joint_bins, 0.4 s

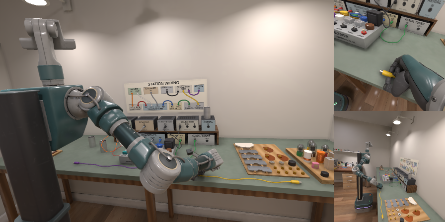R joints 143 133 -147 80 104 -59 -40, 297 -496 -4, 1 45 -89, 100 -1 0, 6, tips 18 31 106, 18 60 108, 6 43 74, -10 40 66, -21 39 59. Torso joints 772. Base. Camera -465 -539 529, 96 20 -21, 19 -98 -6

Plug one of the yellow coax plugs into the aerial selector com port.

128 128 128 128 128 128 128 0 129 139 123 130 118 122 128 128 126 128 128 127 128 128 126 128 128 128 128
